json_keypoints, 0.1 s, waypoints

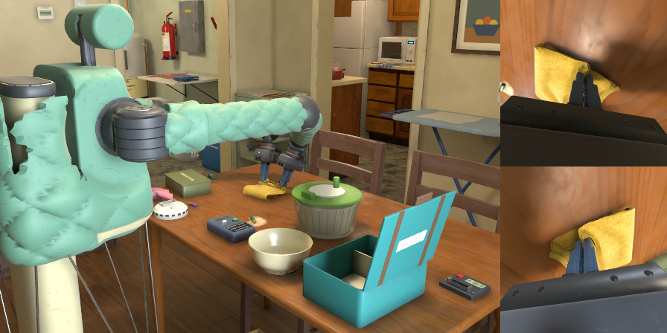R 887 92 43, -35 12 -93, -94 1 35, 3. L 878 203 44, -33 -16 -93, 93 14 -35, 4. Base. Camera -517 -1374 720, 62 74 -28, 76 -64 -1
{"right": {"points": [928.8, 77.7, 154.9, 898.0, 91.8, 39.1, 876.2, 92.1, 47.3]}, "left": {"points": [916.9, 222.4, 155.3, 888.7, 204.7, 39.4, 866.5, 201.3, 47.8]}, "base": [0.0, 0.0, 0.000]}

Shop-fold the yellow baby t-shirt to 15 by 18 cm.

{"right": {"points": [933.8, 78.4, 152.7, 904.5, 92.4, 36.6, 882.4, 93.3, 44.7]}, "left": {"points": [922.4, 222.2, 153.6, 896.0, 204.9, 37.2, 873.2, 200.9, 45.5]}, "base": [0.1, -0.3, 0.000]}
